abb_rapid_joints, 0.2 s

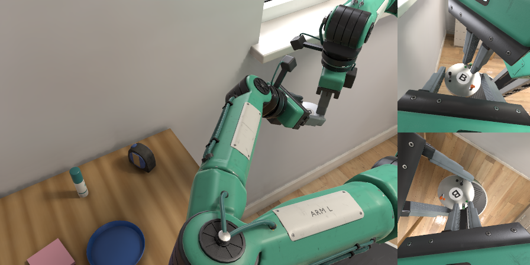R joints 104 -6 -76 103 106 -99 -101, 340 157 1055, 0 0 -100, 54 -84 0, 17. L joints -28 105 32 135 157 -51 109, 357 184 1044, -14 -85 -51, -99 16 1, 74. Torso joints 541. Camera -17 772 1645, 56 -40 -73, -58 -81 0
T_ROB_R: MoveAbsJ [103.8,-5.6,-75.7,103.0,106.4,-98.9,-100.8], vmax, fine, tool0;
T_ROB_R: g_MoveTo 16.6;
T_ROB_L: MoveAbsJ [-28.1,104.8,32.3,134.8,156.7,-50.6,108.5], vmax, fine, tool0;
T_ROB_L: g_MoveTo 74.2;
Set_torso [541.2];

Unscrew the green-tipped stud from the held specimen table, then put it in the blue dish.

T_ROB_R: MoveAbsJ [103.9,-5.6,-75.8,103.0,106.6,-98.7,-98.9], vmax, fine, tool0;
T_ROB_L: MoveAbsJ [-28.1,104.8,32.3,134.7,156.8,-50.6,108.5], vmax, fine, tool0;
T_ROB_L: g_MoveTo 64.2;
